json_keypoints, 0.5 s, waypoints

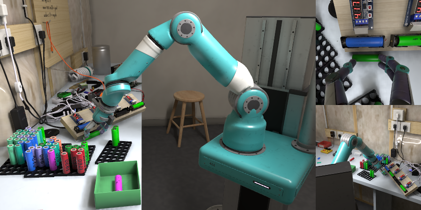R 347 -424 25, 8 -53 -85, -100 -9 -4, 47, tips 0 -34 122, 10 28 123, -10 28 123. Camera 817 297 427, -70 -63 -34, -66 75 0
{"arm": {"points": [336.7, -361.2, 126.3, 379.9, -421.4, 26.2, 313.4, -427.4, 23.4], "thumb": [0.0, -33.5, 122.0], "index": [9.7, 27.8, 123.0], "middle": [-9.7, 27.6, 123.0]}}

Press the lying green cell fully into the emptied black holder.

{"arm": {"points": [326.3, -357.2, 166.4, 362.2, -417.8, 65.9, 310.5, -422.5, 63.7], "thumb": [0.0, -13.6, 117.9], "index": [9.7, 12.8, 119.8], "middle": [-9.7, 12.6, 119.8]}}
